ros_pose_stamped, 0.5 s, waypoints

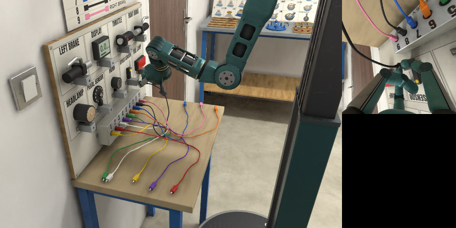R 520 -126 990, 65 -38 -65, 76 32 57, 21, tips 0 28 104, 12 7 151, -12 7 151. Base. Camera 80 970 1511, 25 -83 -50, -96 -28 0
pose: {position: {x: 0.5198, y: -0.1261, z: 0.9903}, orientation: {x: 0.579, y: 0.701, z: 0.066, w: 0.411}}
gripper: {position: 0.0206}
thumb: {thumb_x: 0.0000, thumb_y: 0.0285, thumb_z: 0.1035}
index: {index_x: 0.0119, index_y: 0.0069, index_z: 0.1507}
middle: {middle_x: -0.0117, middle_y: 0.0068, middle_z: 0.1505}
base: {forward: 0.0000, left: 0.0000, turn_left: 0.000}

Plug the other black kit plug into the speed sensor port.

pose: {position: {x: 0.5414, y: -0.1274, z: 0.9888}, orientation: {x: 0.578, y: 0.701, z: 0.068, w: 0.412}}
gripper: {position: 0.0054}
thumb: {thumb_x: 0.0000, thumb_y: 0.0293, thumb_z: 0.1044}
index: {index_x: -0.0007, index_y: -0.0006, index_z: 0.1439}
middle: {middle_x: 0.0009, middle_y: -0.0007, middle_z: 0.1437}
base: {forward: -0.0002, left: 0.0000, turn_left: 0.000}
